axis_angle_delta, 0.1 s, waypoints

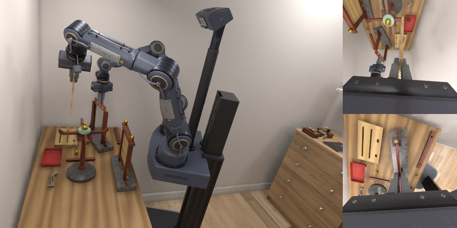R 508 -157 268, 0 0 -100, -75 -66 0, 5. L 525 210 502, 21 -46 -86, 93 36 3, 5. Base. Camera 169 1124 817, -6 -92 -39, -98 -2 20

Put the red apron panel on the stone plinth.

right position: -0.1 0.0 -1.6; rotation: 0.14 -0.94 0.32 0.3; gripper: 0.6
left position: 0.0 0.0 0.0; rotation: 0.65 -0.01 -0.76 0.2; gripper: 0.0
base: 0.0 0.0 0.0
